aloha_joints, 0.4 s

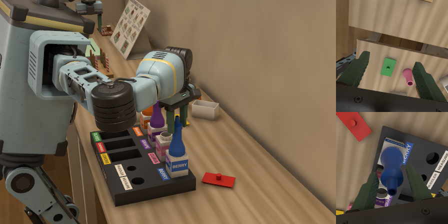R joints 98 93 -75 132 -86 93 108, 308 -420 206, 0 0 -100, -94 -35 0, 45. L joints 114 85 -76 119 101 -107 -64, 349 435 292, 0 0 -100, 99 -17 0, 71. Torso joints 471. Base. Camera -287 -1472 829, 43 80 -43, 88 -48 -1
[1.994, 1.485, -1.328, 2.079, 1.756, -1.876, -1.120, 0.64, 1.702, 1.631, -1.308, 2.296, -1.509, 1.626, 1.881, 0.41, 0.471, 0.000, 0.000, 0.000]

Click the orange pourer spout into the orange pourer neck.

[1.993, 1.484, -1.328, 2.078, 1.755, -1.876, -1.120, 0.64, 1.771, 1.592, -1.194, 2.247, -1.402, 1.776, 1.886, 0.41, 0.471, 0.000, 0.000, 0.000]
